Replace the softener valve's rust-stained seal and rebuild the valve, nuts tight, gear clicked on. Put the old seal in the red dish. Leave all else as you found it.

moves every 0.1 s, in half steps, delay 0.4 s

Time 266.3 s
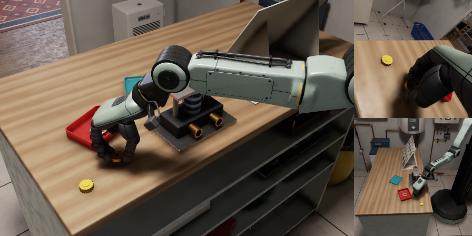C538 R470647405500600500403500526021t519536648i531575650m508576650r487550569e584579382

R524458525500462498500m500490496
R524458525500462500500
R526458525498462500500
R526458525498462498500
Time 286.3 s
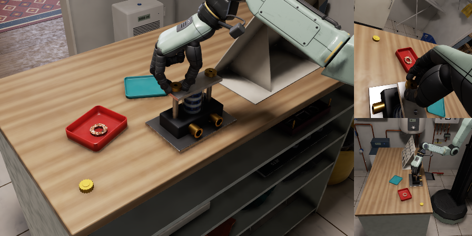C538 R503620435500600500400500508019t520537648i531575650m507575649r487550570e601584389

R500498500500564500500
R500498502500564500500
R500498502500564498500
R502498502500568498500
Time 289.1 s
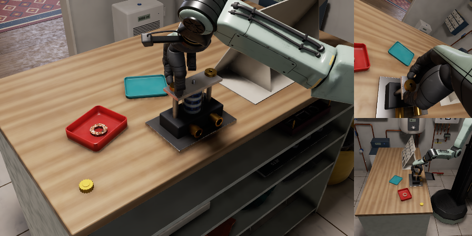C538 R503620435501600500475500597031t520531648i531581650m508581649r487548577e594583381

R500500502498436502500
R500500502500436502500
R500500500500436502500
R500500500498436500500
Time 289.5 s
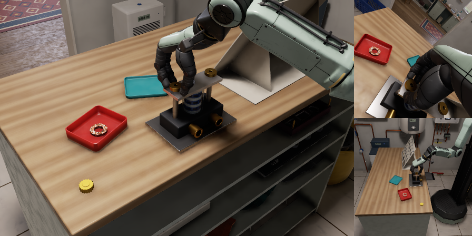C538 R503620435500600501431500572031t519531648i530581650m508581649r487548579e603585382

R500500500498434500500
R500500502498432500500
R500500502498430500500
R500500500498426500500
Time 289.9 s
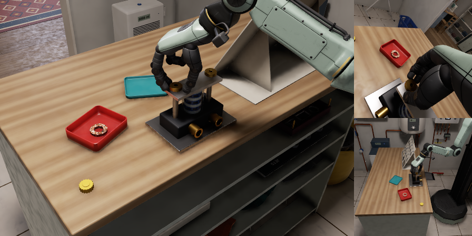C538 R503620435500600501405499531031t519531648i530581650m508581649r487549580e604585386

R500500500498422500500
R500498502498418500500t500501500i500498500m500498500
R500498500498416500500t500505500i500495500m500495500
R500498500498418498500t500508500
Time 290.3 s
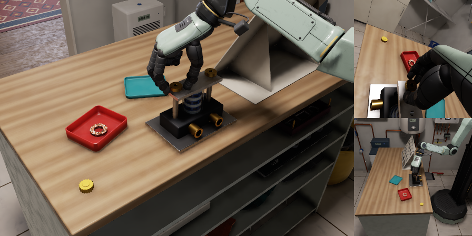C538 R503620435500600501401500486031t519531648i530581650m508581649r487549580e597582394

R500498500498434498500t500503500i500495500m500496500
R500498498498458498500i500498500m500499500
R500498498498490498500t500509497i499495498m500496498r500500498
R502500500498520500500t501518494i499492497m499493497r500500496
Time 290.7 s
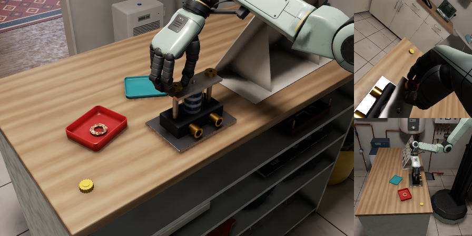C538 R503620435499600501432500427027t520533648i530579650m508579649r487549580e586574406

R502500500500552500500t501515496i499494498m499495498
R500498498500576500500i499493498m500494498r500500496
R500498498500584500500t502515496i499492498m500493498r500500497
R500500500500584500500t502517495i499491497m500492497r500500497
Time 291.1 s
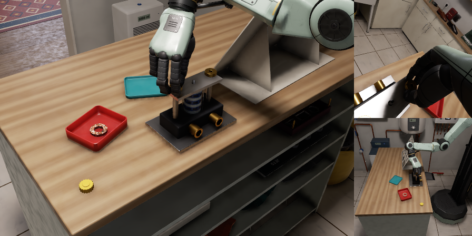C538 R503620435500600500458500409023t520535648i531577650m508576649r487549579e578567411

R500500500502582500500t503520494i498489497m499490496r500501497
R500498500502576502500i498489497r500501497
R500498500502572502500t503521493r500501497
R500498500502570500500r500501497
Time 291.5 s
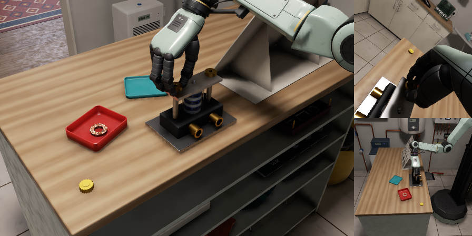C538 R503620435500600499420500440021t519537648i531576650m508576649r487549574e589576403

R500498500502566500500
R500498500500564500500
R500498500500564500500t502520494r500501499
R500498502502562500500
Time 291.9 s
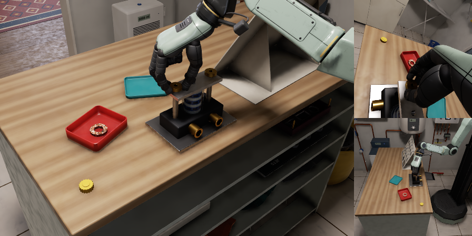C538 R503620435500600499401500488020t520537648i531576650m507575649r487550571e600583392

R500498502502562500500
R500498500500564500500
R500498500500566500500
R500498502500566498500
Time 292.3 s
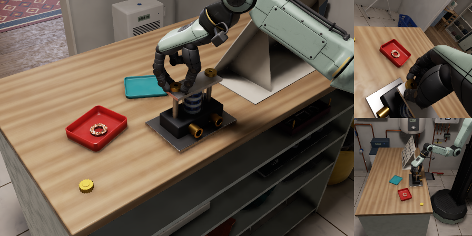C538 R503620435500600499408500538020t520537648i531576650m507575649r487551568e604585384

R500498502500566498500
R502498502502570498500
R502498502500574498500t500521493
R502498502500578500500
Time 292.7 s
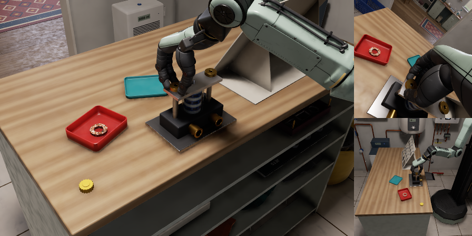C538 R503620435499600500441500581020t520537648i531576650m507574649r487551568e602585381

R502498502500584500500
R502498502498578498500t501513496i499493498m500495498
R502498502498556498500t501502500i500499500m500499500
R504498503498528498500t501500500i500501500m500501500
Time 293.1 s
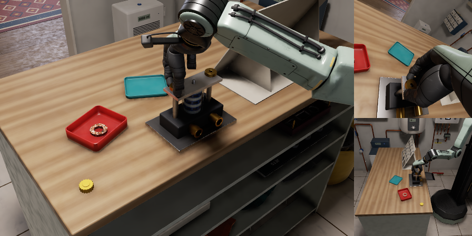C538 R503620435499600500490500600020t521537648i531576650m507574649r487551568e591582381

R504498501498498498500t501500500
R502500500498468498500i500502500m500501500
R502502500500438500500t500501499i500502500m500502500
R502502500500420500500t500498499i500503500m500503500
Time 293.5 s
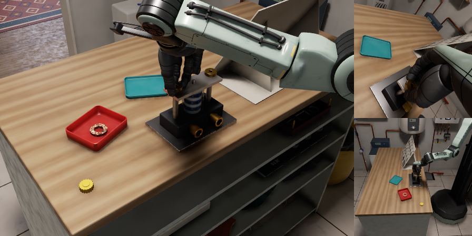C538 R503620435499600501543500590021t519535648i531576650m507574649r487551568e577575384

R502500498500418500500m500503500
R502500500500422500500i500502500
R502502500500424502500
R500502500500428502500m500501500r500498505
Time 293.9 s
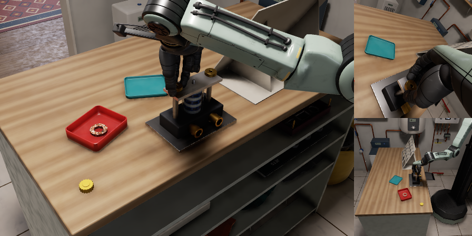C538 R503620435500600500531500595024t520533649i531578650m507576649r487551568e582578383

R500500500500432502500t499500501m501502501r500497508
R500500500500434502500r500497508
R502502498498436502500r500499506
R500500500498436502500r500500504
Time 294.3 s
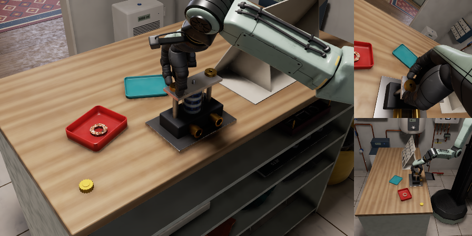C538 R503620435501600500465500594029t520532648i531581650m507579649r487551568e596584381

R500500500500434502500
R500500500500434502500r500500502
R500500500498436502500
R500500500498436500500
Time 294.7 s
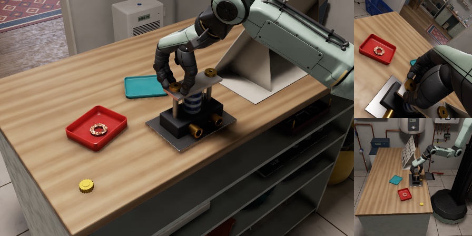C538 R503620435500600501428500569031t520531649i531581650m508581650r487548576e603586382

R500500500498432500500
R500500502498430502500
R500500502498426502500
R500500500498422500500
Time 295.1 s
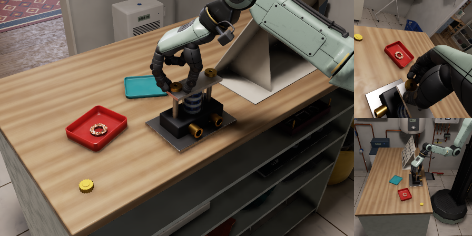C538 R503620435500600500402500522030t520531649i531581650m508581650r487548580e603585387

R500500500498418500500t500502500i500498500m500498500
R500500500498416500500t500505500i500495500m500494500
R500500500498414500500
R498500500498430500500t499504500i500495500m500498500
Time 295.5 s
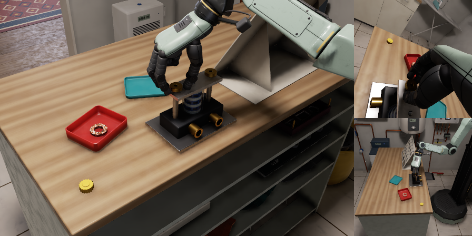C538 R503620435500600500405500469030t520532649i531581650m508581650r487548580e596581396

R498500500498452500500t499501500i500499500m500498499
R500500498498484500500t499510497i499496498m500494497r500501498
R500500498500514500500t500519494i498492497m500490496r500500496
R500500500500544500500t501524492i498490497m499489496
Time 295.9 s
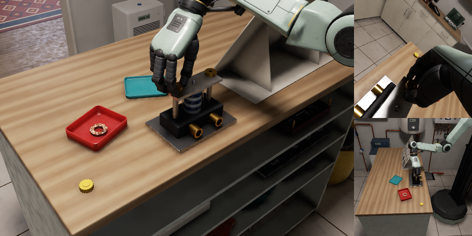C538 R503620435499600500442500419023t521535649i531577650m508577651r487548580e583571408

R500500500500570500500t501522493r500500496
R500500500500582500500t501519494r500500497
R498500500500584500500t501521493i499490497m500488495r500500497
R498500500500582500500r500501497
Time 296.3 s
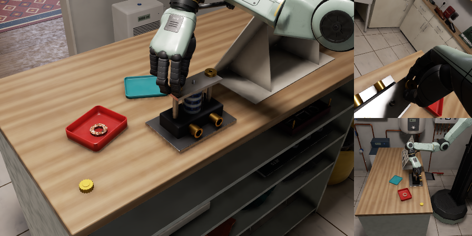C538 R503620435500600500454500411021t521536649i531575649m508576650r487549578e579568410

R500500502502578502500t501522493r500501497
R500500502502572502500r500501497
R500500500500570500500
R500500502500566500500r500501498
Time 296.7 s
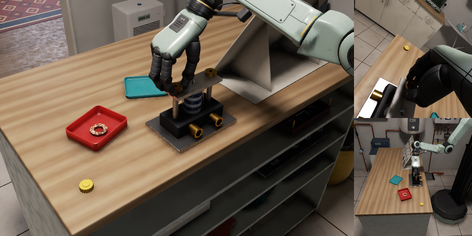C538 R503620435501600500413500451020t521537648i531575649m508576650r487548573e591578401

R500500502502564500500
R500500502502564500500r500501498
R502500502500564500500
R502500502500564500500
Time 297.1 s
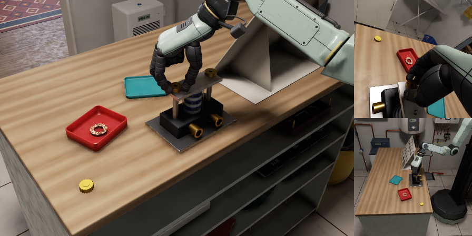C538 R503620435500600499400500506020t520537648i531574649m509576650r487550570e601584390

R502500502502564500500
R502500502502564498500
R502500502500566498500
R502500502500566498500
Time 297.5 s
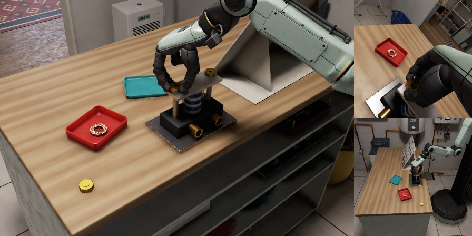C538 R503620435499600499415500552020t521537648i531574649m509576650r487551568e604586384

R502500502500570498500
R504500503500574498500
R504500503500578498500
R504500503500582498500
